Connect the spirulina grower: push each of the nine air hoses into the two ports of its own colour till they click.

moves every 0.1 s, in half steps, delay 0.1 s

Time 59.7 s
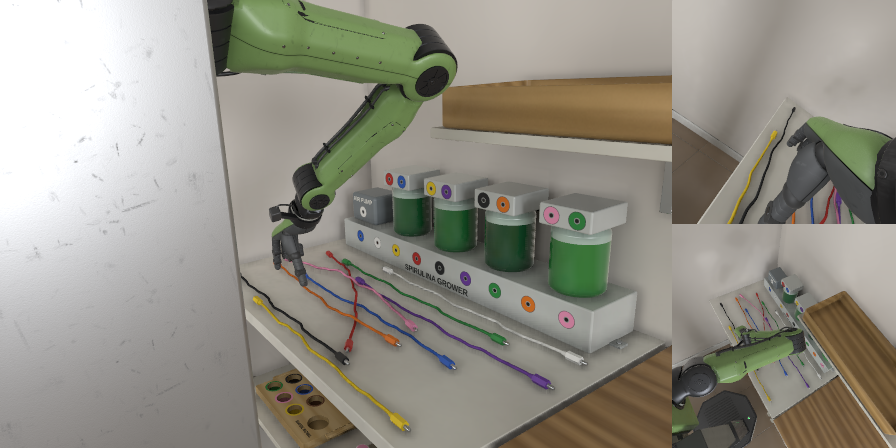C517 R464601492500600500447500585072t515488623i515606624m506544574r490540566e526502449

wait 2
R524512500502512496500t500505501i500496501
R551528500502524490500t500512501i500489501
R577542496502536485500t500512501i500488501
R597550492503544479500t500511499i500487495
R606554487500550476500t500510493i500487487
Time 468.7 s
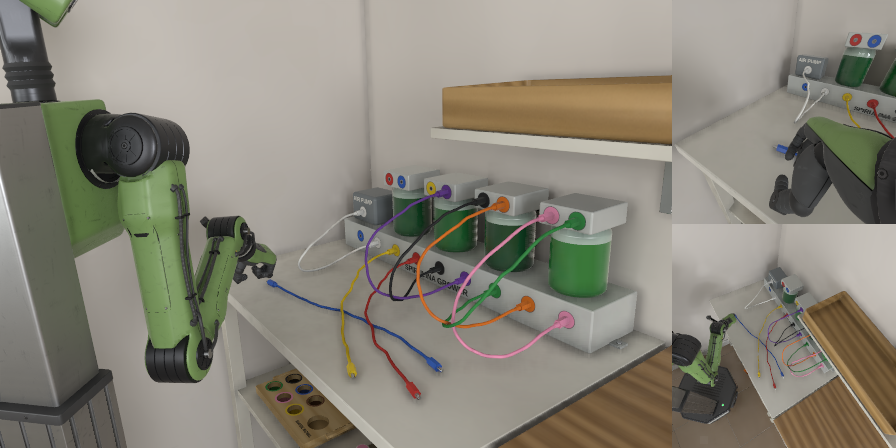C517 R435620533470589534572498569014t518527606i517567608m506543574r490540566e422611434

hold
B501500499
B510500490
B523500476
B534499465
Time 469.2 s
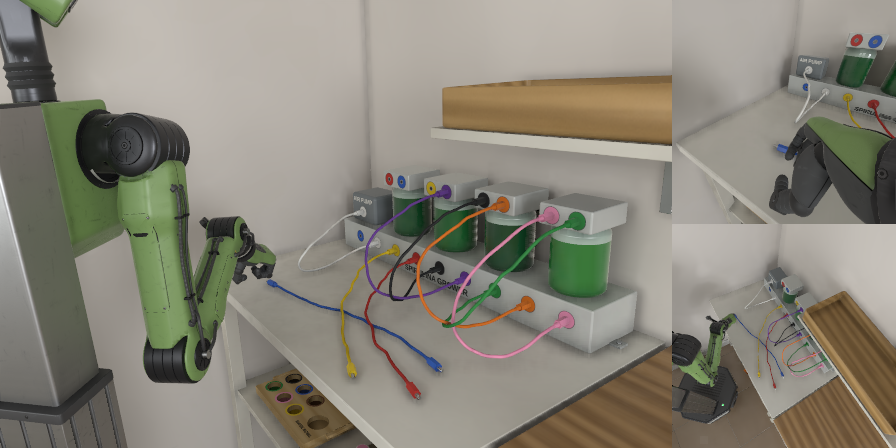C517 R435619533470589535573498569014t518527606i517567608m506543574r490540566e421611435

B535499465
R503502504 B524499476
R500498496500500500500
hold
hold
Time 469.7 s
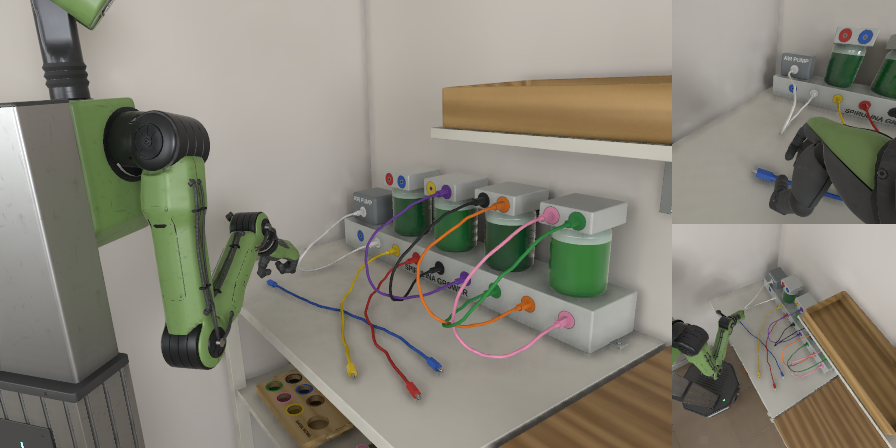C517 R449620541473589536579499561014t518527606i517567608m506543574r490540566e425611443

R499500502
hold
hold
hold
R496508509
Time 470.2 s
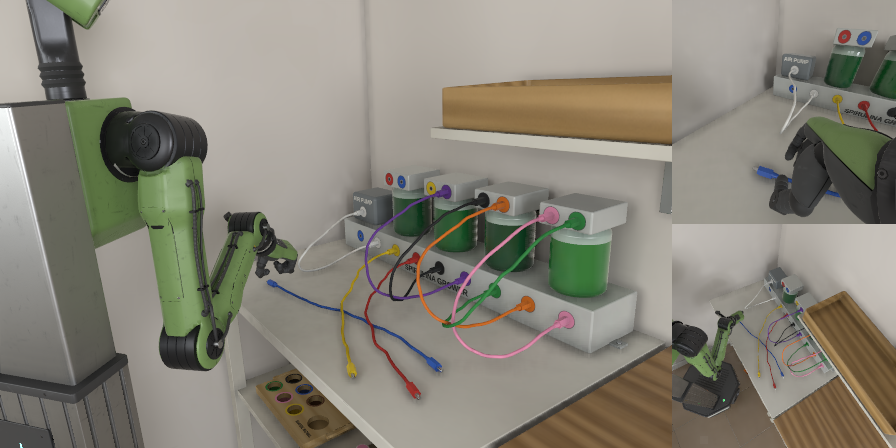C517 R448620540473589537579499562014t518527606i517567608m506543574r490540566e424611443

R494520524499498502500
R492534534501496503500
R492544534
R492544523501498503500
R495536511
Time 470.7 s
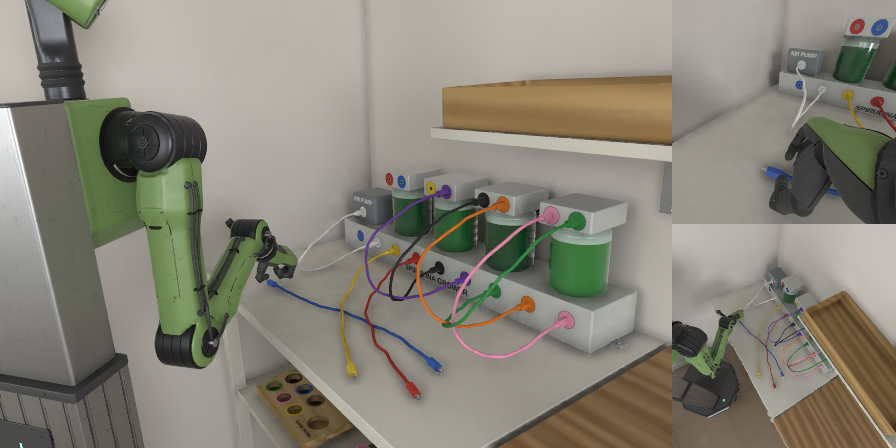C517 R446626546471588537577499563014t518527606i517567608m506543574r490540566e421612446

R498524504
R500512500t500504500i501495500
R500506500t500505500
Ri501494500
Ri500494500
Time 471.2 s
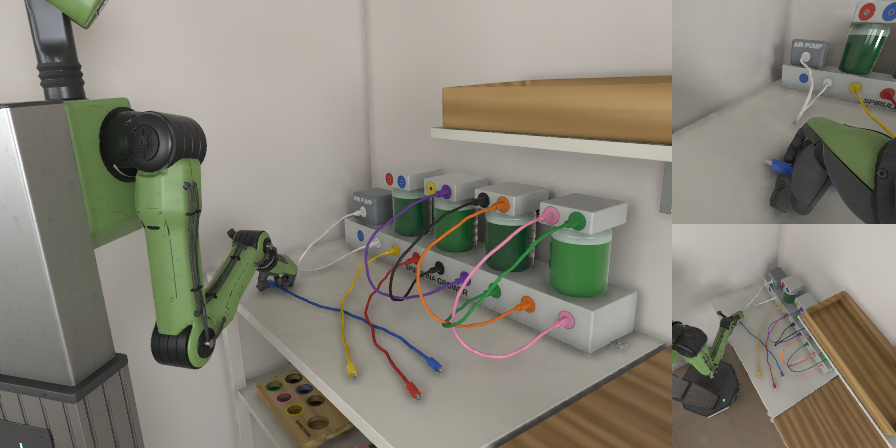C517 R445632548470588537577500564009t518529606i518564608m506543574r490540566e420612446

Rt500501500i500494500
Rt500502500i500499499
Rt500502498i501495497
Rt501510495i502489494m500500497r500500498
Rt502516492i504483491r500500497
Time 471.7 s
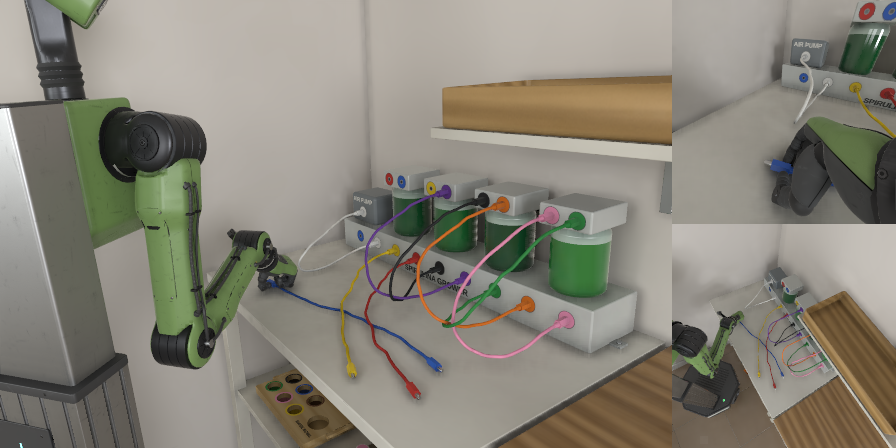C517 R445632548470588537577500564004t517532606i518559608m506543574r490540566e420612446

Rt502517491i503483490m500500497r500500497
Rt502513494i503488494m500500497r500500497
Rt501509496i501492497m500500497r500500497
Rt501507496i502493497m500500497r500500497
R500498500t501509495i502491496m500500497r500500497
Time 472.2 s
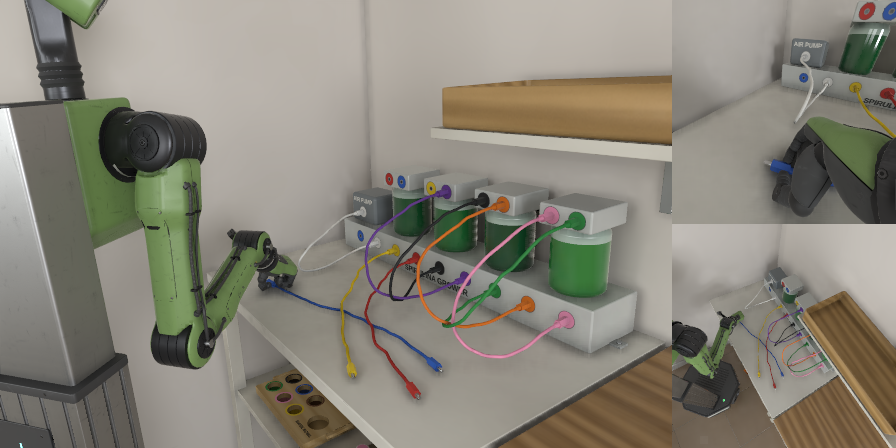C517 R445632548470588537577500564002t518533607i519557607m506543569r490541561e420612446

R500488500t501511494i502489494m500500497r500501497
R500470500499502502500t501512493m500500497
R501450503501508509500r500501498
R501436507501518518500m500501498r500501498
R505438509502528527500
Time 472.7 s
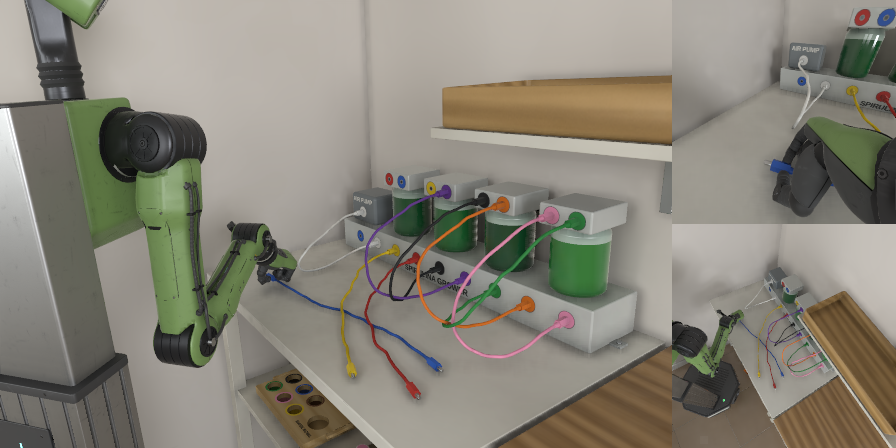C517 R446626548469587537579502562002t517533607i519557607m506543564r490542557e421612448

R509446510502534531500
R513448510503538534500
R518448510504542532500
R526448506505542530500
R533448505505544528500
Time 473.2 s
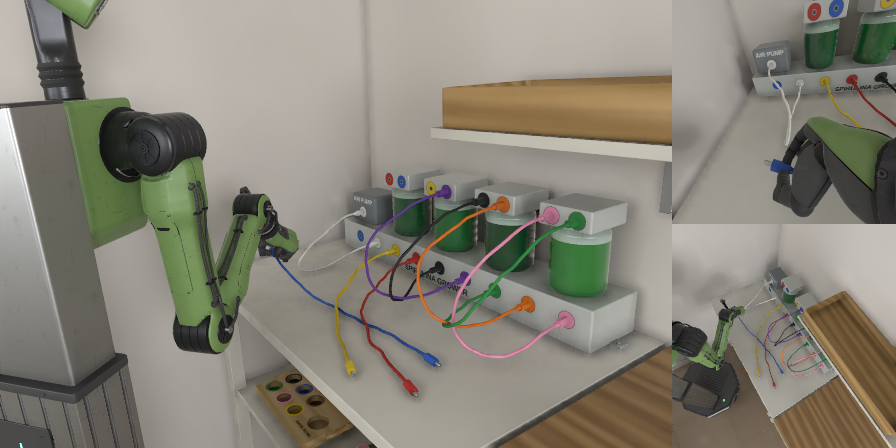C517 R448611551460576551591524535002t517533607i519557607m506544563r490542556e427612459

R542452505504546526500
R548460505503546523500
R557470509502546520500
R565480517500548520500
R572492526499548519500
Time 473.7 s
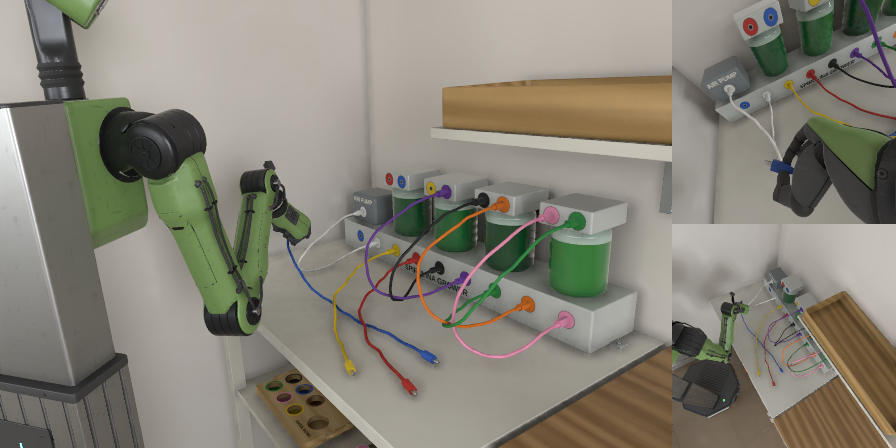C517 R460599553470565569590544498002t517533607i519557607m506544563r490542556e439609469

R574500536499548519500
R577504544499548519500
R580504547500548520500t503514492i503486492m500501500r500501500
R581502550501548518500t503517490i503484490
R579502549502546516500t503519488i504482488
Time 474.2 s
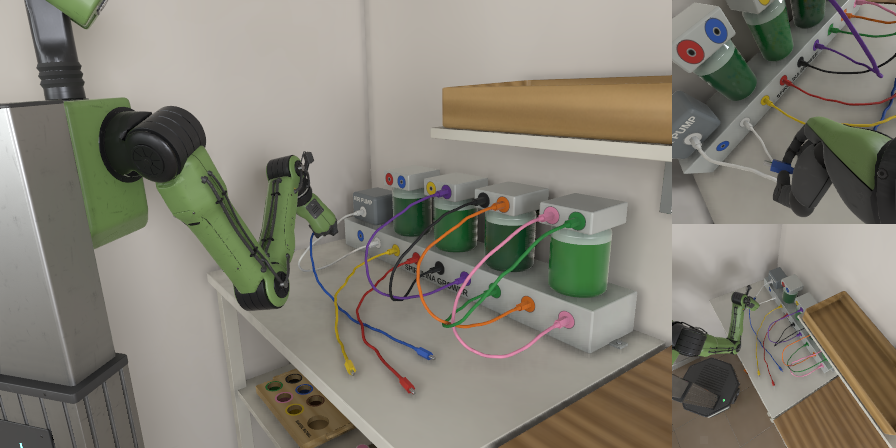C517 R480598563491562578571559461002t517533607i519557607m506545563r490543556e452602482

R566506545502540516500t503521486i504480486
R547514542499536517500t504523484i505478484
R524524545498530521500t504524484i505477483
R509530550496524520500
R509528550496514514500
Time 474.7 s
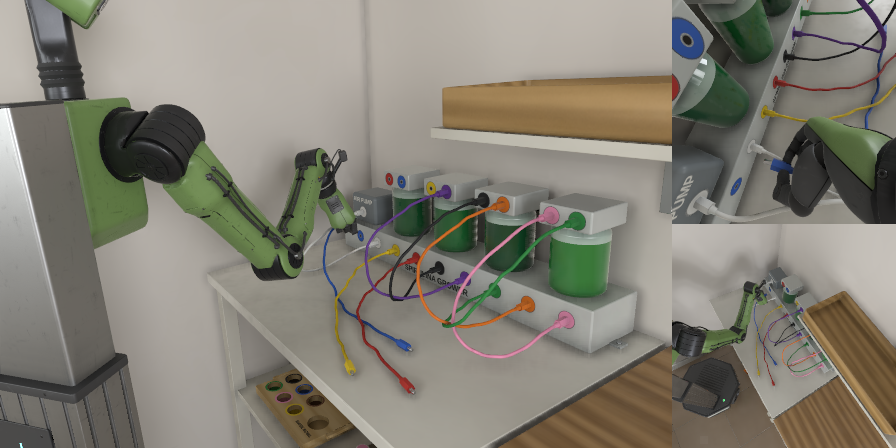C517 R495602576508563577542568440002t518534606i519557607m506545563r490543556e457593496

R515520546500506506500
R515518541501502503500
R511522540501500503500
R503528538503498503500
R497532538503498503500
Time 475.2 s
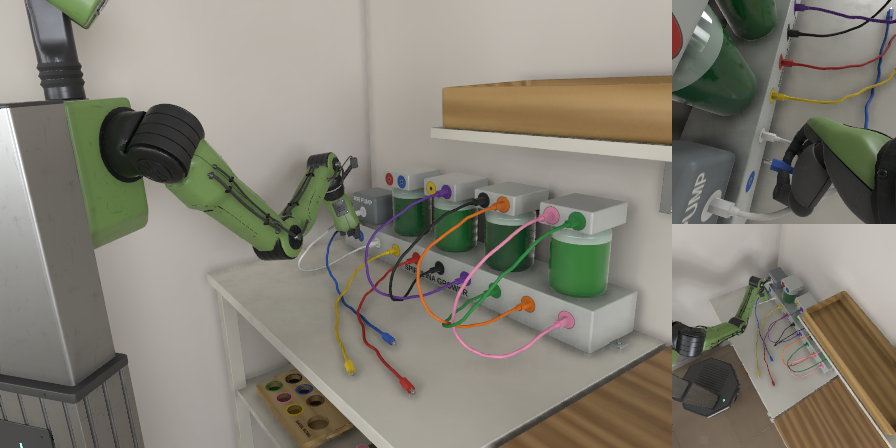C517 R499608588508564576532571437002t518534606i519557608m506545563r490543556e457585506

R491534535503498503500t503522485i505478484m500500499
R490536533503498503500t503518488i504481487
R490532528503498503500t503522485i505478485
R491528522t502519489i504481489
R493520517501500503500t501514492i503485492m500500499r499501499
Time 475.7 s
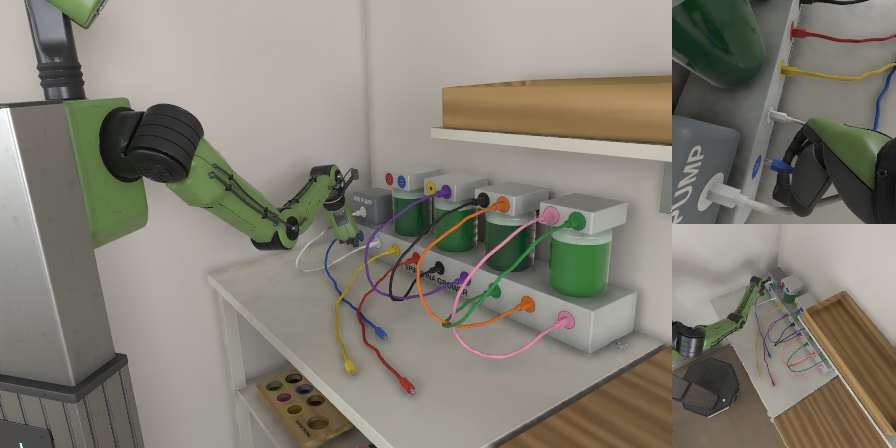C517 R497617598505562578531573439002t518534606i519557608m506545562r490543556e455582511

R495514511t501513493i503486493
R498508506
Rm500500501r500499500
Rt502515491i503485491
Rt503517490i504483490r500499501
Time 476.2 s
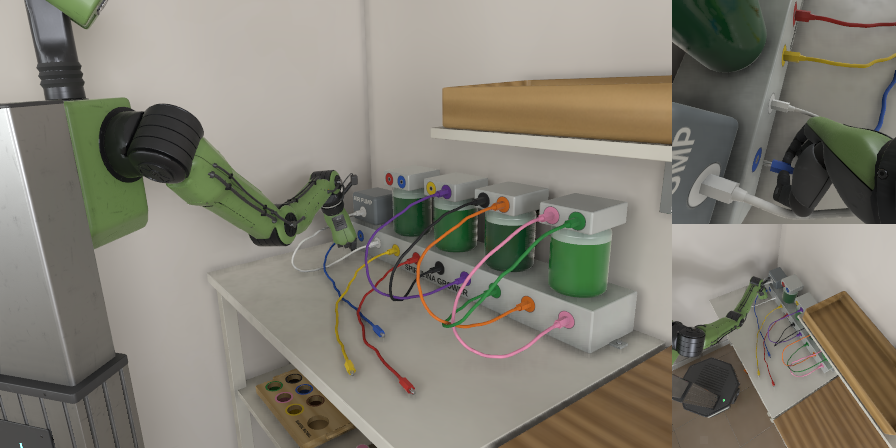C517 R496621600504562578530574440002t517534607i518557608m506545562r489544555e454581512

Rt503520488i504481487
Rt504522486i505479485
Rt504524484i506477483
Rt504526482i506475481
Rt504525484i506477483
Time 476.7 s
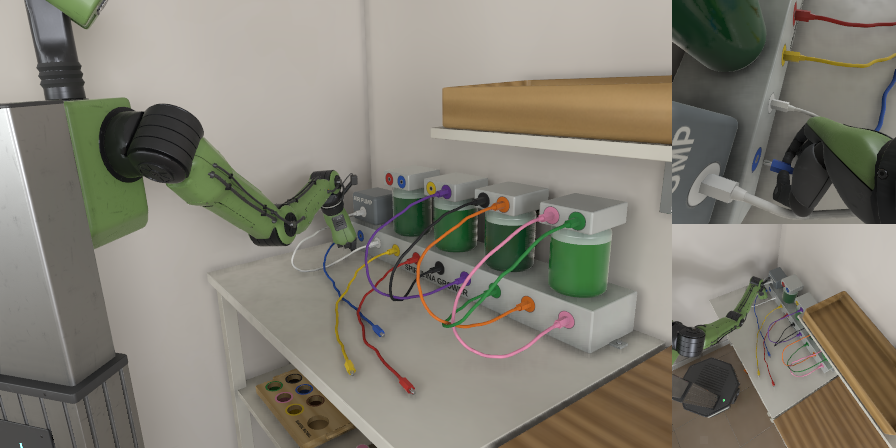C517 R495621600504562578530574440002t517534607i518556608m506545562r489543556e454580512

Rt503521487i505480487m500500499r500501499
Rt503519489i504482489
Rt503521487i505480486
Rt503524485i505478484m500500501
Rt504526482i506476481r500500501
